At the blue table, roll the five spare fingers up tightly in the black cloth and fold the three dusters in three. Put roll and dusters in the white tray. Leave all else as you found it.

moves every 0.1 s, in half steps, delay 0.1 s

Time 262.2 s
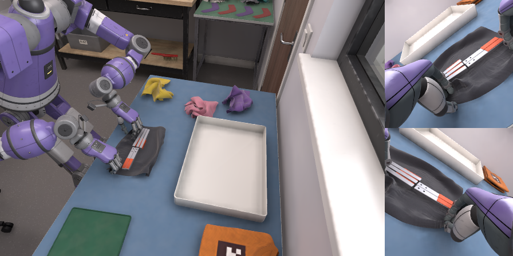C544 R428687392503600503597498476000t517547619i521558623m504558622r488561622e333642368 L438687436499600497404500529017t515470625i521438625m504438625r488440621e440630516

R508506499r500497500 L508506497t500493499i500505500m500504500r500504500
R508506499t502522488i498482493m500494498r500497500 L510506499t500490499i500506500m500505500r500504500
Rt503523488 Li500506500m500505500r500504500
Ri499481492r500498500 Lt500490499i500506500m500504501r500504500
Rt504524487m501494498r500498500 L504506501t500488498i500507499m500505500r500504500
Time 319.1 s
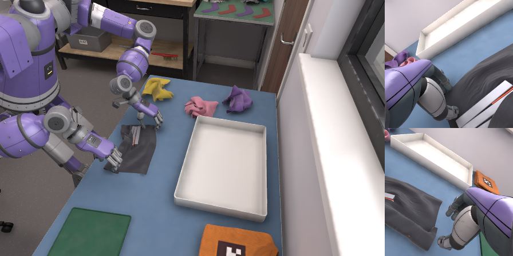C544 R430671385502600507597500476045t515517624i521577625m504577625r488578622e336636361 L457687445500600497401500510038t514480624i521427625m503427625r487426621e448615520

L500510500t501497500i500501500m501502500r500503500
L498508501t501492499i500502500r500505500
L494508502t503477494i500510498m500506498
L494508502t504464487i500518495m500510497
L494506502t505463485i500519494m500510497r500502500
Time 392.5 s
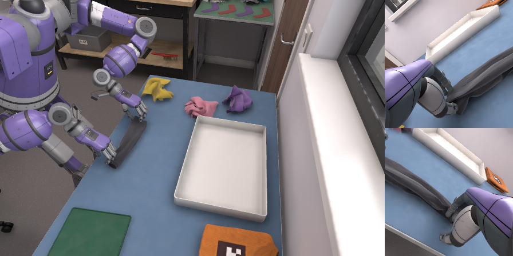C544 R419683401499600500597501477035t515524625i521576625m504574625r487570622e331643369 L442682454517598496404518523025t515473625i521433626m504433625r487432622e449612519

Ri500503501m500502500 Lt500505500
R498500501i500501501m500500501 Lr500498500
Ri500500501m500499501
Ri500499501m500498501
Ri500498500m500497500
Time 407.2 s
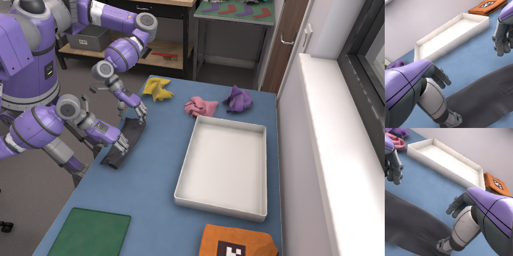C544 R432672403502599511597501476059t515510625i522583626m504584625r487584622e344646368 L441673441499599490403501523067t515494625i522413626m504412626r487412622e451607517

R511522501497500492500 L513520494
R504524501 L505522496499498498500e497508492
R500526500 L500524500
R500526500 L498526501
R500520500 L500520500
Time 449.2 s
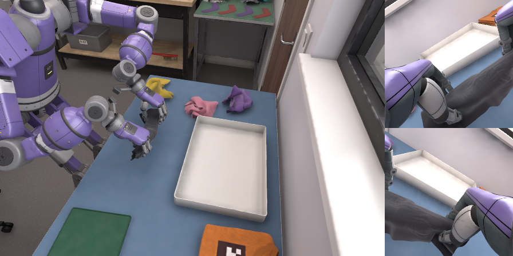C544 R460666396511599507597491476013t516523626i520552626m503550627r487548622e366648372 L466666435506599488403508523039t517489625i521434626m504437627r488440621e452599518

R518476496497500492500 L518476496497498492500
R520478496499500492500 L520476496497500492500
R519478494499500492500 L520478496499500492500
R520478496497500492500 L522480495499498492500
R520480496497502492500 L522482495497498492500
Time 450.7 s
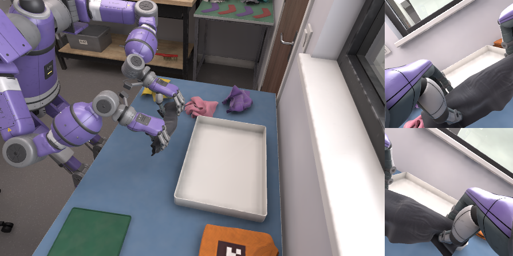C544 R479651391532595501592469475013t515523626i520552626m503550627r487548622e376646374 L486651430527595483407530519039t516489625i521435626m504437627r487440621e453593516

R516494497 L516494497
R510498499501502497500 L510496499
R504498499 L504498499499498498500
R500498500499500498500
hold
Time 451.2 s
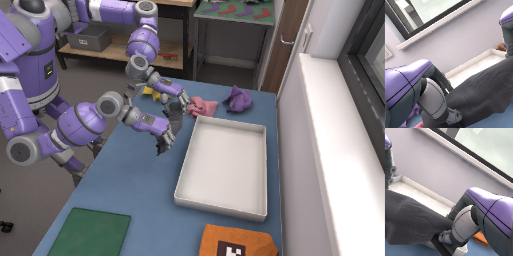C544 R483650390536593500590465475013t515523626i520552626m503550627r487548622e378646375 L490650429531593482408534518039t516489625i521435626m504437627r487440621e453594516

hold
hold
R500500500
B502500500
B509498500
B522495500
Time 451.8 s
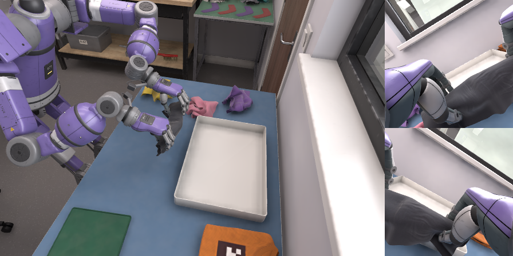C544 R483650390536593500590465475013t515523626i520552626m503550627r487548622e378646375 L490650429531593482408535518039t516489625i521435626m504437627r487440621e453594515

L506502498 B535492500
B548490500
R506504498501500502500 B555488501
B559487501
B560487501
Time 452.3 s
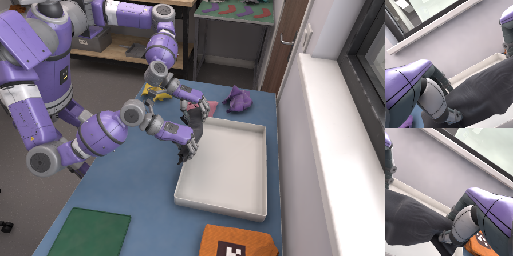C544 R504650380536593500590465475013t515523626i520552626m503550627r487548622e397646366 L511650419531593482408534518039t516489625i521435626m504437627r487440621e471594507

B558488500
B552489500
B542491500
B529494500
B516497500
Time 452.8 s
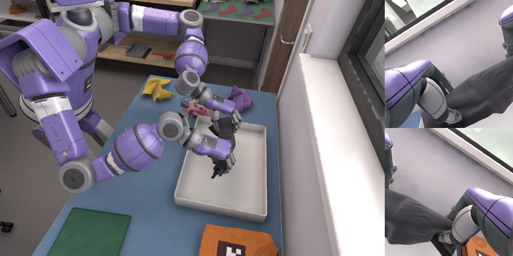C544 R530651368536593500591465475013t515523626i520552626m503550627r487548622e423646354 L537651407531593482408534518039t516489625i521435626m504437627r487440621e498594494

hold
hold
hold
hold
hold
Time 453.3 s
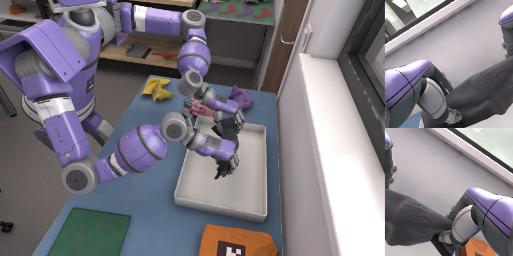C544 R531650368536593500590465475013t515523626i520552626m503550627r487548622e427646352 L538650406531593482408535518039t516489625i521435626m504437627r487440621e501594493

hold
hold
hold
hold
hold
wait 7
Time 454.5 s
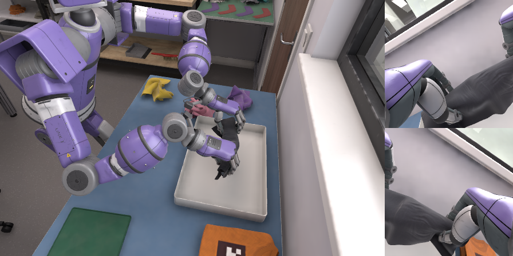C544 R532650368536593500590465475013t515523626i520552626m503550627r487548622e427646352 L539650406531593482408534518039t516489625i521435626m504437627r487440621e502594493

hold
hold
hold
hold
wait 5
R502500499 L502500499
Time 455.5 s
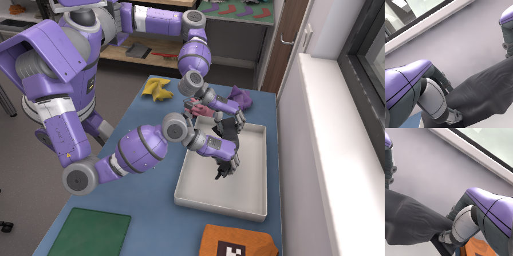C544 R532650368536593500590465475013t515523626i520552626m503550627r487548622e427646352 L539650406531593482408534518039t516489625i521435626m504437627r487440621e502594493

R504502499499500498500 L504500499499500498500
R506504498498500494500 L506502498499500496500
R508506499498500494500 L508504499498500494500
R510508499499502492500 L512504498499500492500
R511508496499502492500 L511506496499498490500
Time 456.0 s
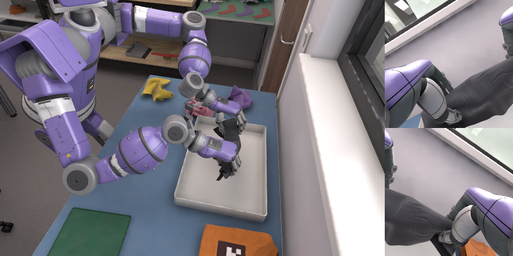C544 R533651367539592499589462476013t515523626i520552626m503550627r487548622e427646353 L540651406534592481409538518039t516489625i521435626m504437627r487440621e501595492

R511510496497500492500 L511508496499498490500
R511510496497500491500 L511510496497500492500
R512512498499502490500 L512510498497500492500r500501500
R512514498499502492500 L512510498497500492500
R512514498497500492500 L512510498499498492500
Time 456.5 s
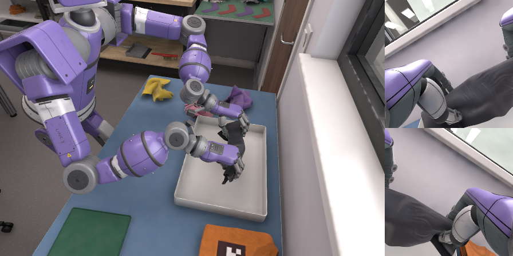C544 R537654366547588497585454475013t515523626i520552626m503550627r487548622e425649355 L544653405542589480412545516039t516489625i521435626m504437627r487439621e501598491

R509514497497500492500 L509512497499498492500r500502499
R509514497497502492500 L509512497497500492500
R509514497498502494500 L510512499498500494500
R510516499500500494500 L510514499498500494500e499506490
R508516497500500494500 L509514497498498494500
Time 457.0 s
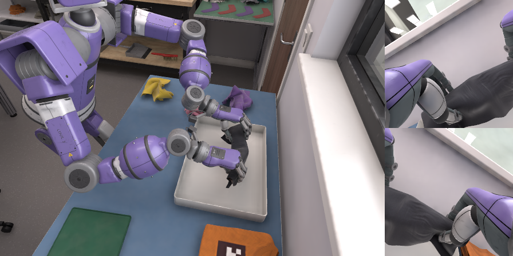C544 R540658366552585495582449476013t515523626i520552626m503550627r487548622e424651358 L547657404547586479415551515039t516489625i521435626m504437627r487440621e500602489

R508516497498502494500 L508514497498498494500
R509516497498502494500 L508516499498500494500
R510518499498500494500 L508518499498500494500
R508520497498500494500 L509520497498498494500
R508524497498500494500 L508520497500500494500
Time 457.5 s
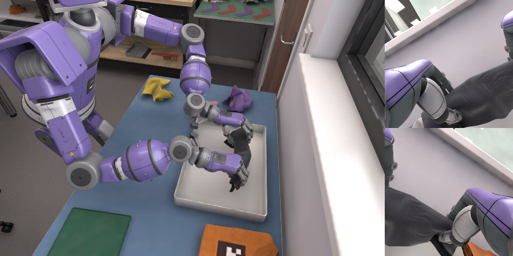C544 R543663365556582494579444476013t515523626i520552626m503550627r487548622e424653361 L550661403552583478418555514039t516489625i521435626m504437627r487440621e500605487

R508522497500500494500 L508520499500500494500
R506520498 L506522500
R504522499499502498500 L504522499
R500522500 L500520500499500498500
R496520501 L496518501e497508492
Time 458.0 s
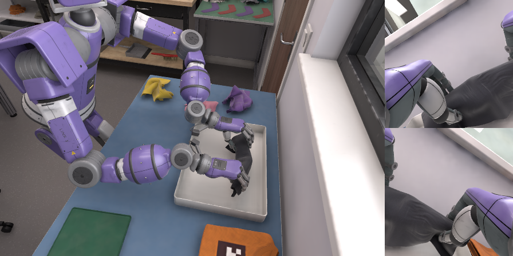C544 R544669364559580493577441476013t515523626i520552626m503550627r487548622e423655364 L551667403555581478420558514039t516489625i521435626m504437627r487440621e498610485

R492520501 L491520503
R488518502 L489518504
R484516503 L485518505
R483516506 L483514506
R482514504 L482512504499498503500
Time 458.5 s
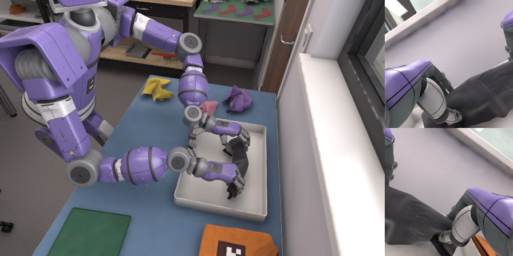C544 R542674365559580493577441476013t515523626i520552626m503550627r487548622e420656366 L549672403555580478420559514039t516489625i521435626m504437627r487439621e497613484

R480510504501500502500 L482510504
R480508504501500504500 L480510504501500504500
R478508505502498506500 L478508505502502506500
R480508504503498508500 L481506506503502508500e502494506
R480506504501500508500 L480506504503500508500e503494503
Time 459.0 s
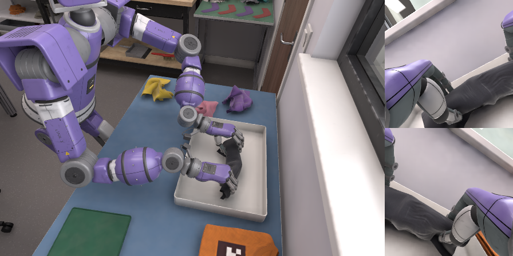C544 R536677366557582494579444476013t515523626i520552626m503550627r487548622e416658366 L543675405552582478418556514038t516489625i521435626m504437627r487439621e497615486

R482506504500500506500 L482506504502500506500e501496504
R482508504502500506500 L482506504500500506500
R486504503503500508500 L487504504501500508500
R486504503503498508500 L487506504503500508500
R489502504503498508500 L487504504503502508500
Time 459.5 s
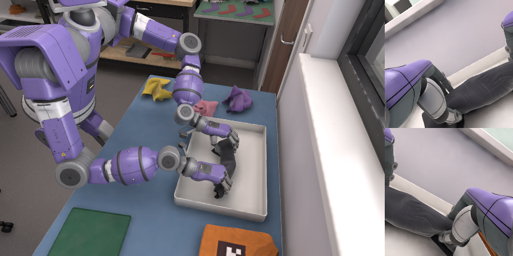C544 R532678367551586495583449475013t515523626i520552626m503550627r487548622e413657365 L539677406547586479415550515038t516489625i521435626m504437627r487439621e497614487

R487504504501500508500 L486504503503502508500
R488502502501500508500e499494485 L489502504501500508500
R490502501503500508500e499494484 L491502503501500508500
R492502501503500508500 L492502503503500508500
R492500503502498506500 L492500501502500506500
